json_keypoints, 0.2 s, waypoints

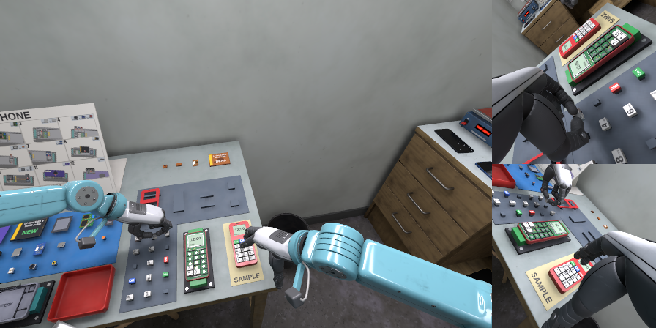R 348 51 908, -11 14 -98, 57 82 6, 96, tips 15 -12 123, 21 106 124, 4 106 125. L 365 346 856, -2 1 -100, -58 82 2, 0, tips 18 -34 107, 19 -56 108, 6 -44 67. Base. Camera 119 22 1455, 68 19 -71, 27 -96 0
{"right": {"points": [361.4, 33.5, 1025.9, 314.9, 3.3, 904.7, 381.6, 98.1, 911.1], "thumb": [15.0, -12.0, 123.1], "index": [21.2, 105.6, 124.2], "middle": [4.0, 106.3, 125.3]}, "left": {"points": [367.7, 345.1, 976.4, 359.2, 354.5, 856.6, 371.0, 337.8, 856.2], "thumb": [17.5, -34.4, 106.5], "index": [18.9, -55.7, 108.1], "middle": [6.3, -44.0, 66.7]}, "base": [0.0, 0.0, 0.000]}

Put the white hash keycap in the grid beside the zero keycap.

{"left": {"points": [364.1, 328.1, 984.3, 351.3, 334.6, 864.8, 365.5, 320.6, 864.2], "thumb": [18.0, -40.5, 103.8], "index": [20.0, -50.2, 105.5], "middle": [6.3, -43.9, 63.7]}, "base": [0.1, 0.0, 0.000]}
